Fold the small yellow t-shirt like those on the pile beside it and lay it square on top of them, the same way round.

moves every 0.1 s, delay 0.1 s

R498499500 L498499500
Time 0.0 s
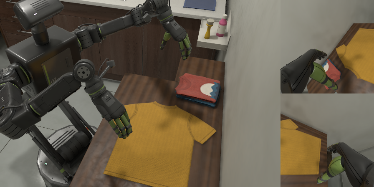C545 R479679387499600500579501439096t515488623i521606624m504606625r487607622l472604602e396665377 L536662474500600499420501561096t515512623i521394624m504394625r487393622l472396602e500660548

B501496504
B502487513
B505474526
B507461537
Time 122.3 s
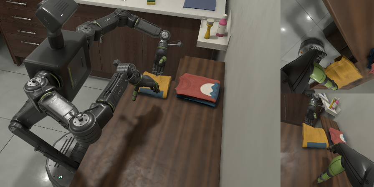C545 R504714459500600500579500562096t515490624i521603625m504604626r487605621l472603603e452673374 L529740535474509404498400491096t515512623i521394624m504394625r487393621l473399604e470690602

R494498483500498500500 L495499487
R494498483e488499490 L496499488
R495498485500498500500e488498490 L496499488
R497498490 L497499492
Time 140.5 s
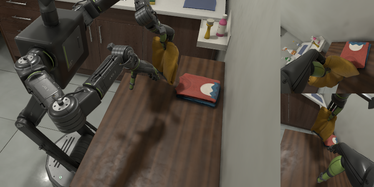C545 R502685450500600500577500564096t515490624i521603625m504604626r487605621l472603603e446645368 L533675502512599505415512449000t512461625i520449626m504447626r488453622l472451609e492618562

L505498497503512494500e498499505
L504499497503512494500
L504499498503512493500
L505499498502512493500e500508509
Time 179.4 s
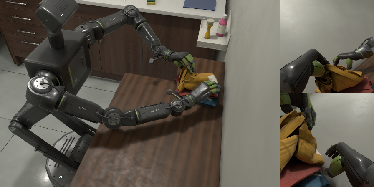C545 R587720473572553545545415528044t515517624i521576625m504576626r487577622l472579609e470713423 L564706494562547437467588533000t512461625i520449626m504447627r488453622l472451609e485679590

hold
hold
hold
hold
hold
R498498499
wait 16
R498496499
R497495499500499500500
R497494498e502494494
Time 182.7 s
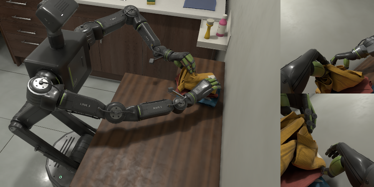C545 R589718477571553547544415529044t515517624i521576625m504576626r487577622l472579609e473707428 L564706494562547437467588533000t512461625i520449626m504447627r488453622l472451609e485679590

R501499507
R499498504
hold
hold
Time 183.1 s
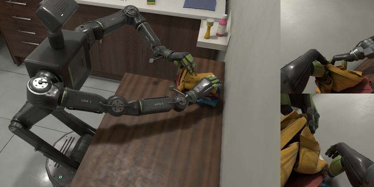C545 R590718480570553547544415529044t515517624i521576625m504576626r487577622l472579609e474704432 L564706494562547437467588533000t512461625i520449626m504447627r488453622l472451609e485679590

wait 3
Rt500501500i500499500m500498500r500499500l500499500
Rt500505500i500495500m500494500r500495500l500495500
Ri500495500
Rt500505500i500495500m500494500r500495500l500495500
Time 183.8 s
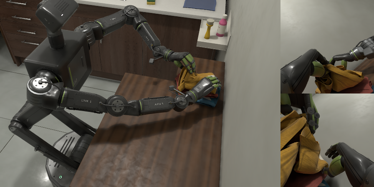C545 R590718479570553547544415529037t515520624i521572625m504572626r487573622l472575609e474704432 L564706494562547437467588533000t512461625i520449626m504447627r488453622l472451609e485679590

Rt500504500i500495500m500494500r500495500l500495500
Rt500504500i500495500m500494500r500495500l500495500
Rt500504500i500495500m500494500r500495500l500495500
Rt500505500i500494500m500494500r500495500l500495500
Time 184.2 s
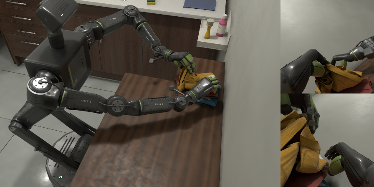C545 R590718479570553547544415529026t515525625i521566626m504564626r487567622l472569609e474705432 L564706494562547437467588533000t512461625i520449626m504447627r488453622l472451609e485679590

Rt500505500i500494500m500494500r500495500l500495500
Rt500505500i500494500m500494500r500495500l500495500
Rt500505500i500494500m500494500r500495500l500495500
Rt500505500i500494500m500494500r500495500l500495500
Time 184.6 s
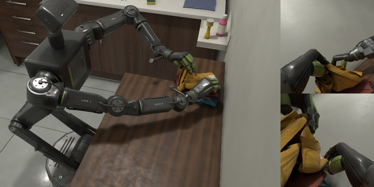C545 R590718479570553547544415529013t515530625i521559626m504557626r487561622l472563609e474705432 L564706494562547437467588533000t512461625i520449626m504447627r488453622l472451609e485679590

Rt500506500i500494500m500494500r500495500l500495500
Rt500506500i500494500m500494500r500495500l500495500
Rt500506499i500494499m500494499r500495500l500495500
Rt500507500i500493499m500494499r500495500l501494500
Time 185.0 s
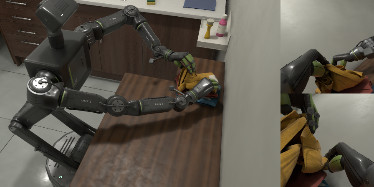C545 R590718479570553547544415529002t515535625i521553626m504551626r487555622l472556609e474705432 L564706494562547437467588533000t512461625i520449626m504447627r488453622l472451609e485679590

Rt500508499i500494498r500495500l501494500
Rt500508498i499495499m500496498r500494500l500494500
Rt501516495i499491497m500493497l500496500
Rt502520493i498488496m501492496
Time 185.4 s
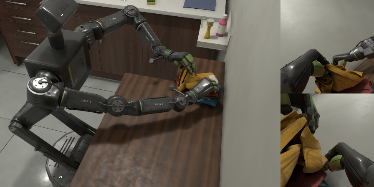C545 R590718479570553547544415529001t515535626i521552626m504550627r487548622l472549609e474704432 L564706494562547437467588533000t512461625i520449626m504447627r488453622l472451609e485679590

hold
hold
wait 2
R497500499
hold
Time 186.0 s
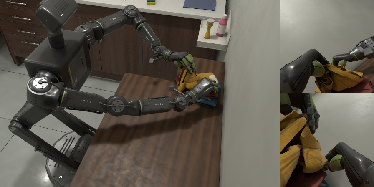C545 R590719479570553547544415530001t514535626i520551626m505550627r487547622l472549609e474705432 L564706494562547437467588533000t512461625i520449626m504447627r488453622l472451609e485679590

R496500498
R496500498
R496501498
R497500499
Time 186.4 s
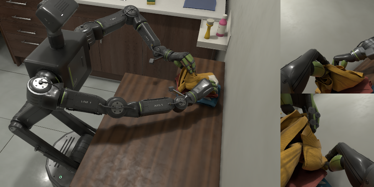C545 R589720479570553547544415529001t514535626i520551626m505550627r487547622l472549609e473706431 L564706494562547437467588533000t512461625i520449626m504447627r488453622l472451609e485679590

R497501498
R497500498e501498497
R496501498e502498495
R497500498
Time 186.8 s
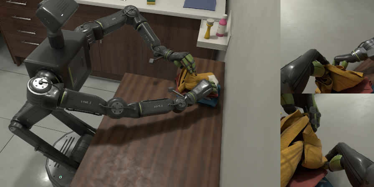C545 R589721479570553547544415529001t514535626i520551626m505550627r487547622l472549609e473706429 L564706494562547437467588533000t512461625i520449626m504447627r488453622l472451609e485679590

R497500499
R496501499
R496501499
R497500498
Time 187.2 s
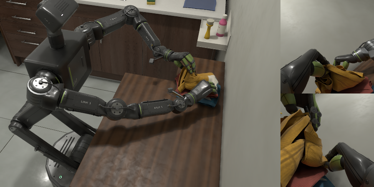C545 R588722479570553547544415529001t514535626i520551626m505550627r487547622l472549609e473707428 L564706494562547437467588533000t512461625i520449626m504447627r488453622l472451609e485679590

hold
hold
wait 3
R500498498500501501500
R501498497
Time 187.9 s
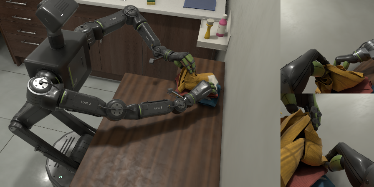C545 R588722478570553547545415529001t514535626i520551626m505550627r487547622l472549609e473707428 L564706494562547437467588533000t512461625i520449626m504447627r488453622l472451609e485679590

R502498497499502501500
R502498497499502502500
R502498497499502502500
R502498497499502501500
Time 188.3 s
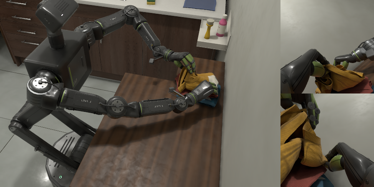C545 R590722477570556545547417529001t514535626i520551626m505550627r487547622l472549609e474704430 L564706494562547437467588533000t512461625i520449626m504447627r488453622l472451609e485679590

R502498497499502501500
R501497497499502502500
R501498498499502502500
R501498497499502501500
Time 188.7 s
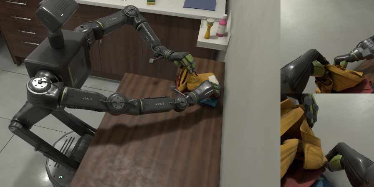C545 R592722476570558542550419529001t514535626i520551626m505550627r487547622l472549609e475702433 L564706494562547437467588533000t512461625i520449626m504447627r488453622l472451609e485679590

R500497498
hold
hold
R497499499
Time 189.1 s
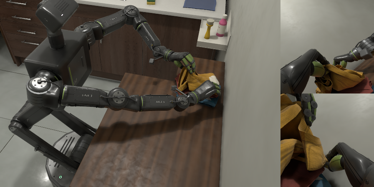C545 R593721476570558541551419529001t514535626i520551626m505550627r487547622l472549609e475699436 L564706494562547437467588533000t512461625i520449626m504447627r488453622l472451609e485679590

hold
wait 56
R496498499500499500500 L497501500
R495498499 L495503500500499500500
R494499498500499499500 L493504500
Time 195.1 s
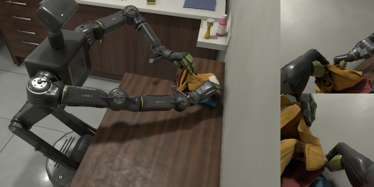C545 R592721476570559541551419530001t514535626i520551626m505550627r487547622l472549609e475701434 L563707494563547438466588533000t512461625i520449626m504447627r488453622l472451609e485679590

R494499498501498499500 L493504499
R495499499 L494504499
R495498500501499499500 L494504500500499500500
R494499499500498499500 L495505500
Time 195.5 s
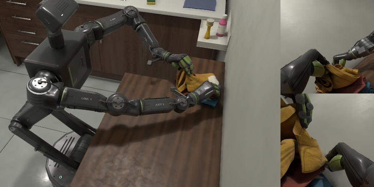C545 R591722476570557543549418530001t514535626i520551626m505550627r487547622l472549609e474703431 L561709494563547438466588532000t512461625i520449626m504447627r488453622l472451609e484680590

R494499498500497499500 L495506500
R495500498 L495506500500499499500
R495500499501498500500 L495505500
R494499499501497499500 L496505500
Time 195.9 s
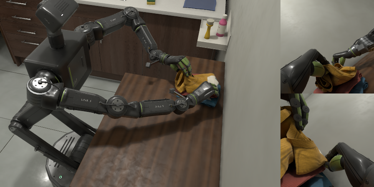C545 R590722475568557546547418531001t515535626i520551626m505550627r487547622l472549609e474704429 L560712495564546439466589532000t512461625i520449626m504447627r488453622l472451609e484682591

R494499499 L496505500
L497503500501499500500
L498500499
R498498499 L499499499500500500500
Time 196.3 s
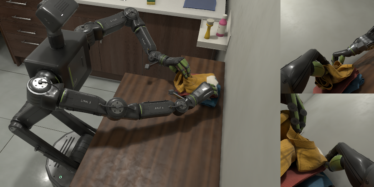C545 R589722475568556547546417532001t515535626i520551626m505550627r487547622l472549609e474705427 L559714495565547440466588532000t512461625i520449626m504447627r488453622l472451609e484683591

R498498499500499500500
hold
L498498499
hold
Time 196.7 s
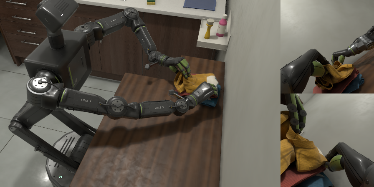C545 R589722475568556548546417532001t515535626i520551626m505550627r487547622l472549609e474704428 L559714495565547440466588532000t512461625i520449626m504447627r488453622l472451609e484683591

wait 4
R498497500i500490496l500501500
R498495500t501513495i501497498m499499497r500505500l499505500
R498494500t501501498i501510501m499511499r500510500l498515501
R499494499t500493499i500514500m500511498r499521502l500518500
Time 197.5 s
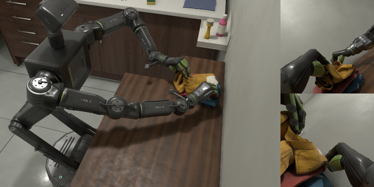C545 R589721476568556548546417532002t515536625i521554626m504554626r487552622l471554610e474704428 L559714495565547440466588532000t512461625i520449626m504447627r488453622l472451609e484683591

R499494500t500490500i500514499m500514499r500515500l500512500
R498494500i500508499m500508499l501507499
Rt500496500m500504500
Rt500499500l501502500
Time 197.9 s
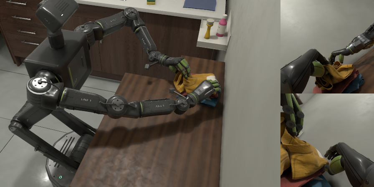C545 R589720476568556548546417532024t515527624i521567625m504566625r487566622l472568609e474703428 L559714495565547440466588532000t512461625i520449626m504447627r488453622l472451609e484683591

R495497496500501499500e499501487
R491497493
R488499491501501500500
R489498492501501500500
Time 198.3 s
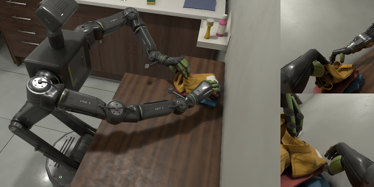C545 R587719473569555547546417531025t515527625i521567625m504566625r487567622l472569610e473705419 L559714495565547440466588532000t512461625i520449626m504447627r488453622l472451609e484682591

R490498493
R490498493500501499500
R489499492
R489498492501501499500
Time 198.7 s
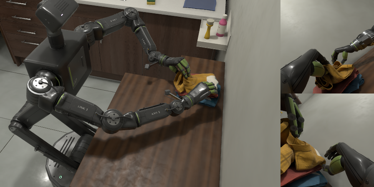C545 R583719470570555546546416530025t515527625i521567625m504566625r487567622l472569610e470709411 L559714495565547440466588532000t512461625i520449626m504447627r488453622l472451609e484682591

R488496490501502500500
R487495489500504500500
R487493489500504500500
R487494490500503500500
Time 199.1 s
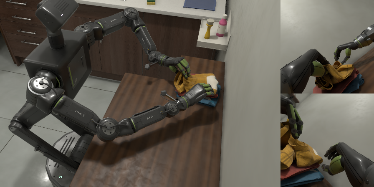C545 R578718466572555543547416528025t515527625i521567625m504566625r487567622l472569610e466713403 L559714495565547440466588532000t512461625i520449626m504447627r488453622l472451609e484682591

R487494489500504500500
R488496489500504500500
R492496493
hold
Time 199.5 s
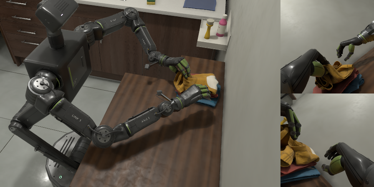C545 R574716462574555539548416525025t515527625i521567625m504566625r487567622l472569610e462716398 L559714495565547440466588532000t512461625i520449626m504447627r488453622l472451609e484682591

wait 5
R499499499
L499499499
R499499500e499501504 Le502498498
Re498499506 Le502495497
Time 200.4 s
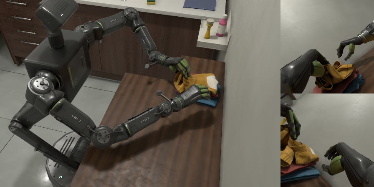C545 R574716462574555540548416525025t515527625i521567625m504566625r487567622l472569610e462716399 L559714495565547440466588532000t512461625i520449626m504447627r488453622l472451609e484682590

Re498496506 Le503493496
R499500499e498495506 L499500500e504492496
Re497494507 Le504490495
Re497493508 Le505489494
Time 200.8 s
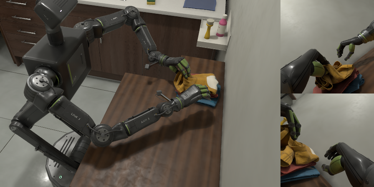C545 R574716462574555540548416525025t515527625i521567625m504566625r487567622l472569610e461714401 L559714495565547440466588532000t512461625i520449626m504447627r488453622l472451609e486678589

Re497492508 L498499499e504490494
Re497492509 Le504491494
Re497491510 Le504490494
Re497490510 Le505489493
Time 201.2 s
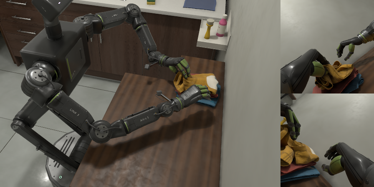C545 R574716462574555540548416525025t515527625i521567625m504566625r487567622l472569610e459710404 L559714495565547440466588532000t512461625i520449626m504447627r488453622l472451609e487674587

Re497489510 Le505489493
Re498488511 Le504489493
Re498488510 L498499500e504490493
Re499490509 Le504492494
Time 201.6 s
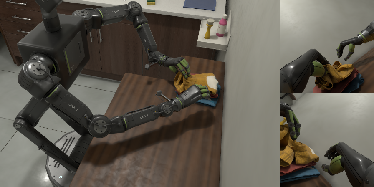C545 R574716462574555540548416525025t515527625i521567625m504566625r487567622l472569610e458705408 L559714495565547440466588532000t512461625i520449626m504447627r488453622l472451609e489669584

Re500492507 L499498500e503494495
R498498500 Le502497496
hold
hold
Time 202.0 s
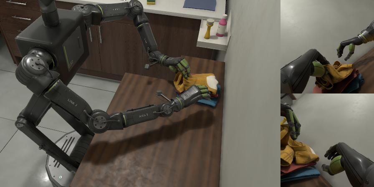C545 R574716462574555540548416525025t515527625i521567625m504566625r487567622l472569610e457703410 L559714495565547440466588532000t512461625i520449626m504447627r488453622l472451609e490667582

L498498499
hold
hold
hold
R493495501499502503500t500498500i500503500m500503500r500503500l500503500
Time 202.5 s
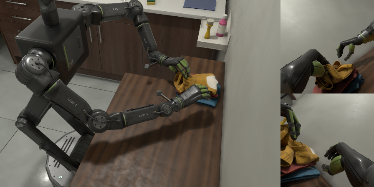C545 R574716462574555540548416525025t515527625i521567625m504566625r487567622l472569610e457703410 L559714495565547440466588532000t512461625i520449626m504447627r488453622l472451609e490667582

R488493504497504506500
R485493505497504507500t500498500
R485493505497504508500
R485493505497504508500
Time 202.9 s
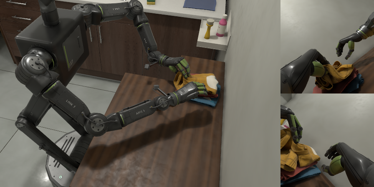C545 R568714464570564533558423525029t515525624i521569625m504569625r487569622l472572610e455703404 L559714495565547440466588532000t512461625i520449626m504447627r488453622l472451609e489667583

R485493505497504507500
R485493505497504508500
R486493505496504508500
R486493505496504508500
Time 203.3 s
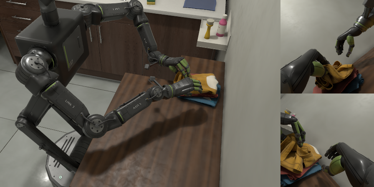C545 R562712466564573525569432525030t515525624i521570625m504569625r487570622l472572610e456699400 L559714495565547440466588532000t512461625i520449626m504447627r488453622l472451609e490667583

R485493505497504508500
R485493505497504507500
R486494506497503507500
R489497507497504508500
